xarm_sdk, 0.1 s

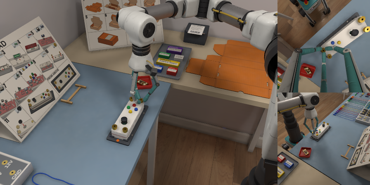R 484 -116 853, 0 0 -100, 92 39 0, 12, tips 0 -14 198, 11 5 198, -10 6 198. Base. Camera 197 564 1470, 31 -72 -62, -92 -40 1
arm.set_servo_cartesian([483.7, -116.0, 853.3, -179.9, -0.2, 113.0])
arm.set_gripper_position(59)
arm.move_thumb(0.0, -13.8, 198.4)
arm.move_index(10.9, 5.2, 198.4)
arm.move_middle(-9.7, 6.3, 198.3)
base.move(0.0, 0.0, 0.0)

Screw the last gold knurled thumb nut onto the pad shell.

arm.set_servo_cartesian([482.6, -116.6, 853.2, -179.8, -0.3, 74.7])
arm.set_gripper_position(0)
arm.move_thumb(0.0, -3.7, 195.4)
arm.move_index(1.4, -2.1, 194.4)
arm.move_middle(-0.4, -1.5, 194.2)
base.move(-0.1, 0.1, 0.0)
